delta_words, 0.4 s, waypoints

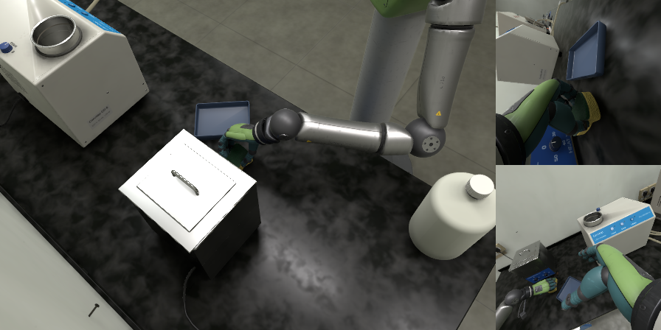R -175 595 936, 27 59 -76, -96 8 -27, 96, tips 15 -12 123, 21 106 124, 4 106 125, -13 107 122, -28 104 102. L -105 968 590, -36 88 -30, 68 3 -73, 40, tips 15 -17 125, 21 -73 126, 4 -71 126, -12 -64 122, -27 -66 109. Camera 1000, -7 86 50, 100 8 0

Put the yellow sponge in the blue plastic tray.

L right 3 up 51 away 18 tipnear 2 ccw 4 tipright 1 close 16t501493500i500504499m500503499r500500500l500500500
